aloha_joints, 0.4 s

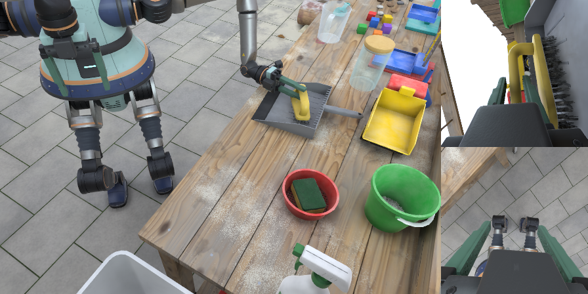R joints 124 3 -96 72 -56 97 -111, 410 30 299, 0 0 -100, 0 -100 0, 80. L joints 59 103 -127 102 -63 -74 73, 303 657 79, 84 54 4, 1 7 -100, 27. Torso joints 230. Camera 1026 183 731, -64 17 -75, 25 97 1
[1.031, 1.798, -2.211, 1.782, -1.101, -1.290, 1.266, 0.34, 2.169, 0.052, -1.670, 1.257, -0.982, 1.694, -1.931, 1.00, 0.230]

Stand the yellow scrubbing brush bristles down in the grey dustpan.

[1.026, 1.804, -2.216, 1.793, -1.105, -1.300, 1.266, 0.35, 2.169, 0.053, -1.670, 1.257, -0.982, 1.694, -1.930, 1.00, 0.230]
